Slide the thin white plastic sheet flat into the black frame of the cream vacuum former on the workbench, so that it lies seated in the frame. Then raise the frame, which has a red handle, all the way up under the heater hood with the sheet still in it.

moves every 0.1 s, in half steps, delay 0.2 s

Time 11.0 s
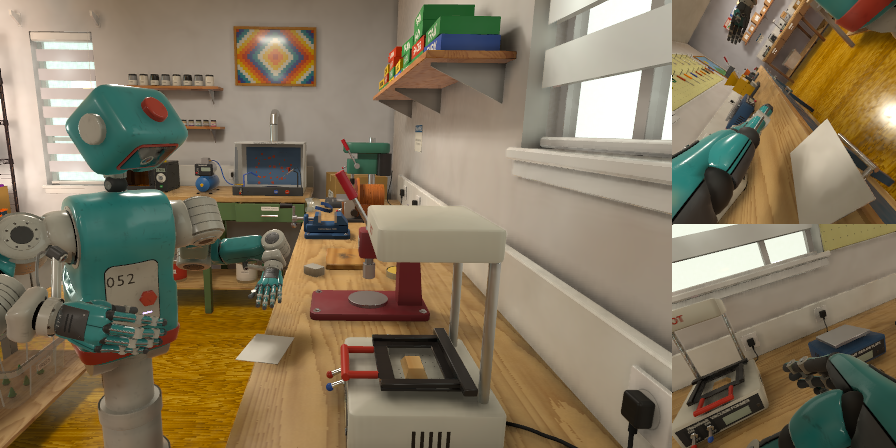C512 R443554377565531569574496433063t510492581i514569582m503570583r492570580l481569568e362573376 L462595484498597474497526597019t537431549i518405564m503398567r488405564l473418556e414572514

R498458501e498456501 L501458502m500499499e503460501
R498460501e499456503 L499460503m500499499e500460500
R499458503e499456503 L498458501e500460500
R499454503e500454500 L498456501m500499498e501458502
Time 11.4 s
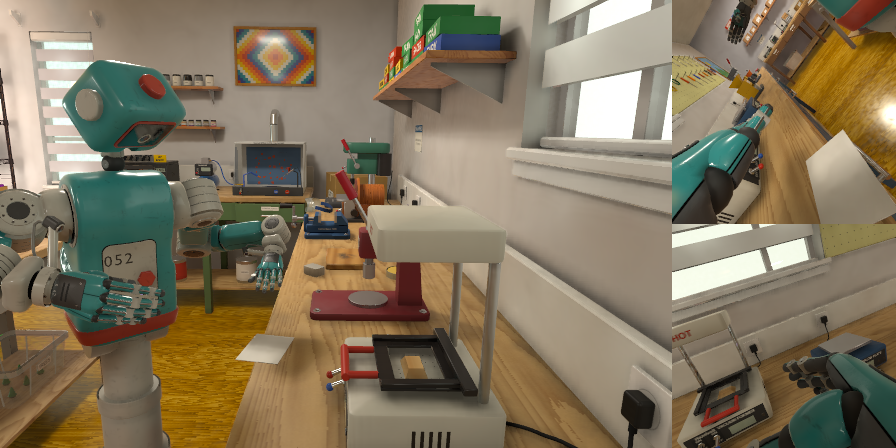C512 R443546377565531569574496433063t510492581i514569582m503570583r492570580l481569568e362564376 L462587483498597474497526597019t537431549i518405564m503399568r488405564l473418556e414564514

R498454501e500454500 L499456503e501458502
R498456501e498454501 L499456503e501458502
R498456501e498456501 L498456501m500499499e501458502
R498456501e498456501 L498458501m500499499e501460502
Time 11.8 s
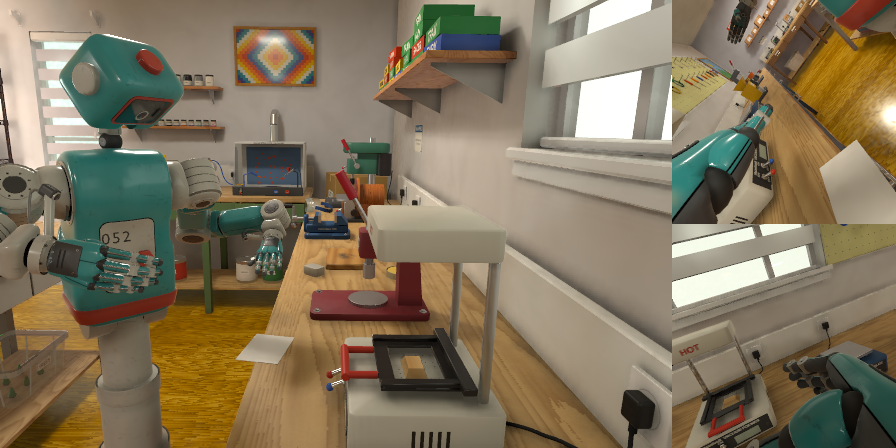C512 R443536377565531569574496433063t510492581i514569582m503570583r492570580l481569568e362554376 L462577484498597474497526597019t537431549i518405564m503399568r488405564l473418556e414555515

R499456503e500456500 L498456501e501460502
R499458503e498458501 L498458501m500499498e500460500
R496458502e498456501 L499458503e500460500
R496458502e498456501 L499458503e500460500
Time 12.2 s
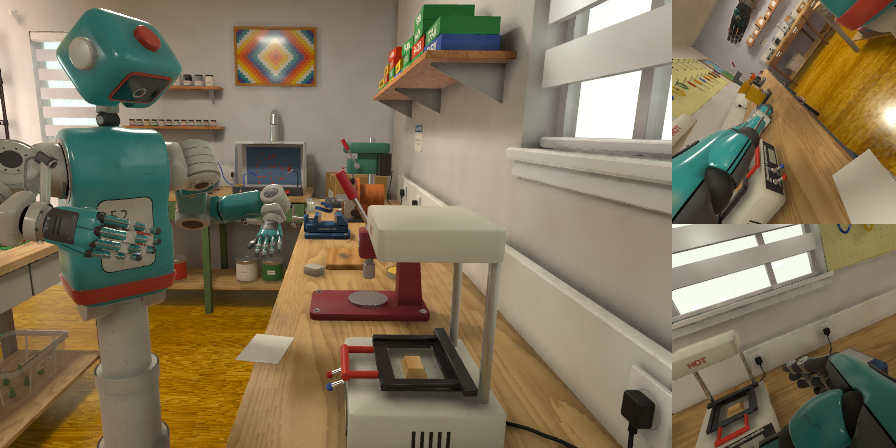C512 R443527377565531569574496433063t510492581i514569582m503570583r492570580l481569568e361544376 L462568483498597474497526597019t537431549i518405564m503398567r488405564l473418556e414546515

R499456503e500456500 L498456501m500499499e501460502
R499460503e500458500 L498460501m500499499e500460500
R498468501e497460503 L499468503e499462498
R498478501e495468504 L499478503m500499498e499470498
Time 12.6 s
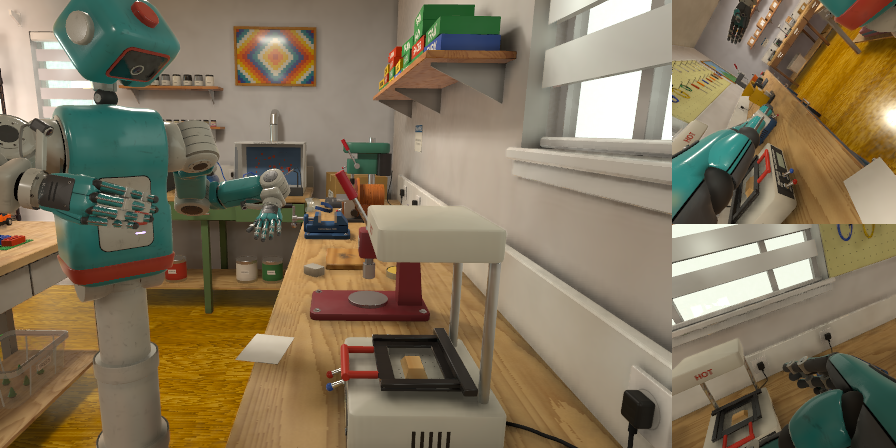C512 R443518377565531569574496433063t510492581i514569582m503570583r492570580l481569568e361535376 L462559483498597474497526597019t537431549i518405564m503399568r488405564l473418556e414538515

R498488501e498482501 L498488501e499484498
hold
Lm500499499
Lm500499499
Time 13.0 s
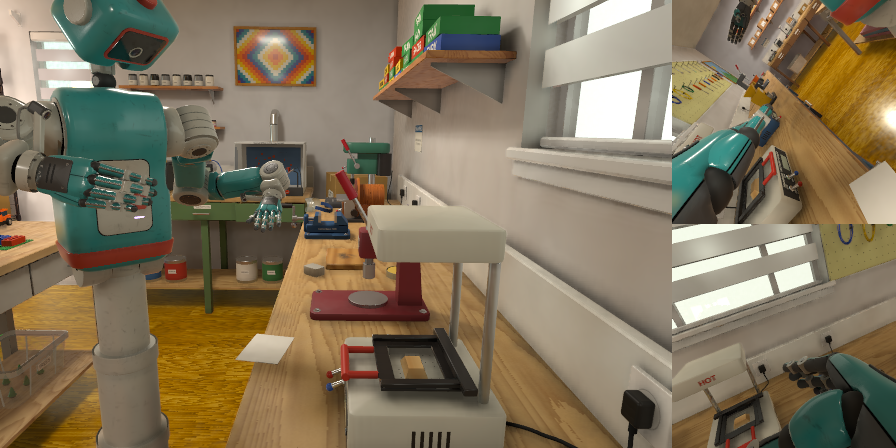C512 R443514377565531569574496433063t510492581i514569582m503570583r492570580l481569568e360528377 L462555483498597474497526597019t537431549i518405564m503399568r488405564l473418556e414531515

hold
Lm500499498
Lt502502501i500501501l500499499
Lt512513508i499507507m500503503r500505505l500500499
R499498503 Lt514532520i499512511m501510508r502533516l502514511
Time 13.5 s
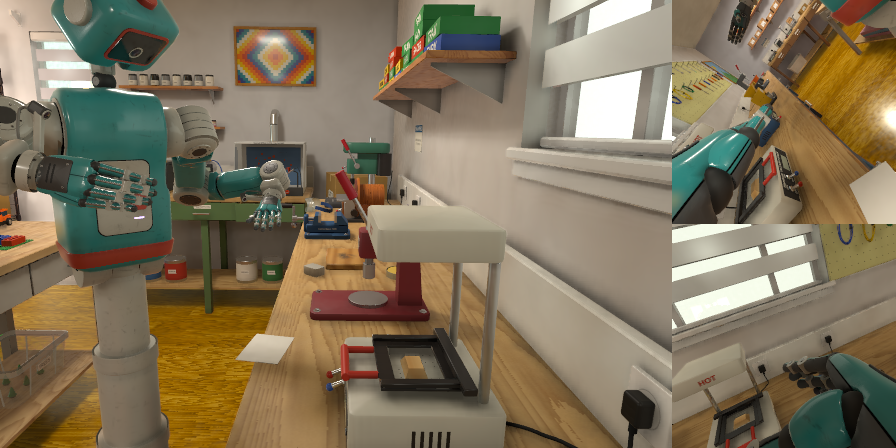C512 R443514377565531569574496433063t510492581i514569582m503570583r492570580l481569568e360528377 L462555483498597474497526597019t537431549i518405564m503399568r488405564l473418556e414531515

Lt501550529i499518514m501524513r504561503l507542511
Lt472560527i499518512m501525510r505561477l511554492
Lt461550516i499514508r504537465l510541475
Lt471530504m501509500l507517475
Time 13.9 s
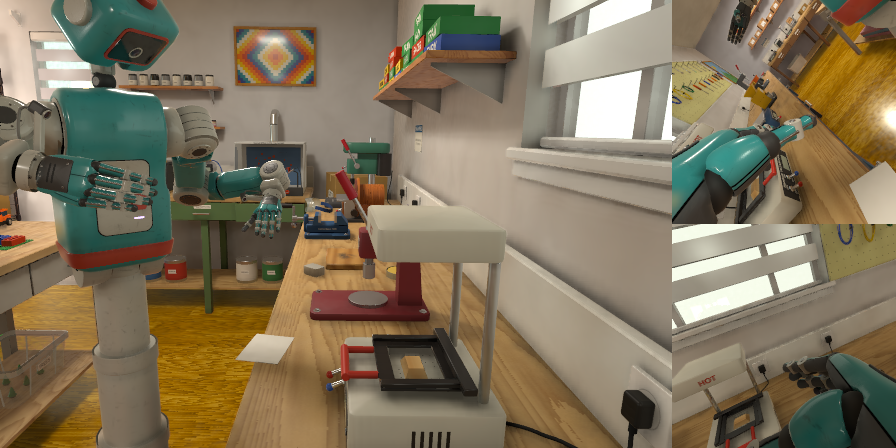C512 R443514377565531569574496433063t510492581i514569582m503570583r492570580l481569568e360528377 L462555483498597474497526597039t548467572i517419577m504416581r491451577l478445569e414531515

Lt487515498l504502488
Lt493506498r500500497l502500496
Ll501500497
L498504501502500504500
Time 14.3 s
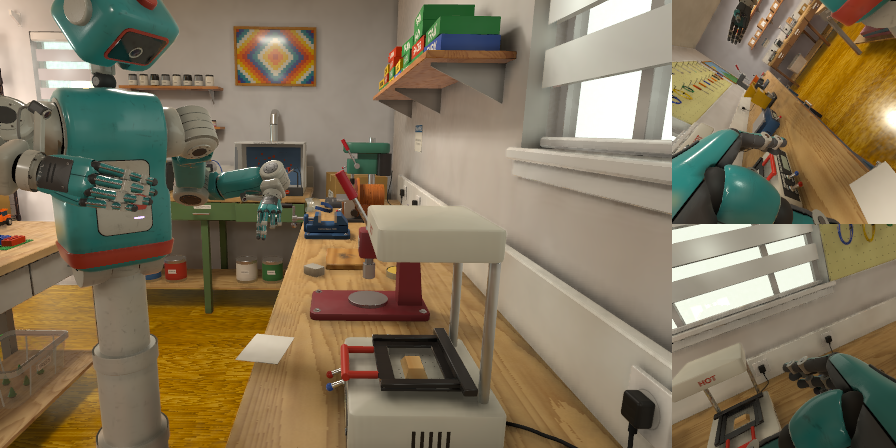C512 R443514377565531569574496433063t510492581i514569582m503570583r492570580l481569568e360528377 L462555483498597474497526597063t514507582i516431582m504430583r494474545l486475542e414531515

L497516499505500507500t499500500l500500499
L496528495506500509500
L494538491510502513500
L489548489513504516500e514514492
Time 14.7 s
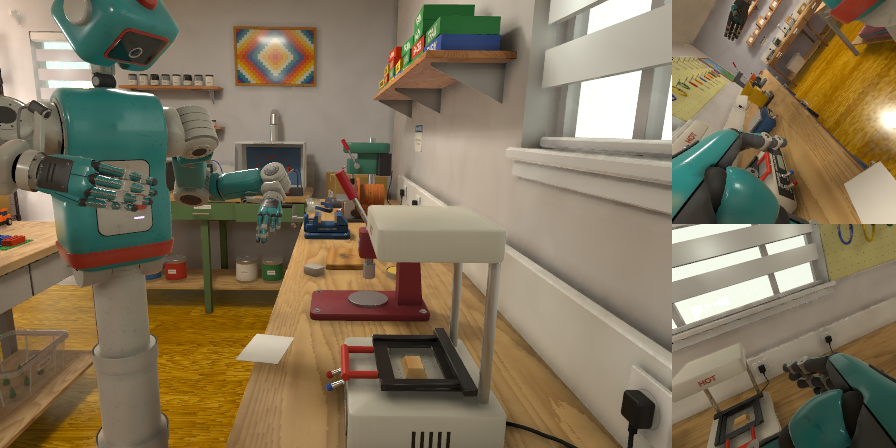C512 R443514377565531569574496433063t510492581i514569582m503570583r492570580l481569568e360528377 L462557483495597476496523597063t510508581i516432582m505430583r494474544l486475540e415532515

L487560488518506518500e515518490
L481568484522508521500e518518491
L472574483527512524500e520518492
L465580484533516523500e521518489
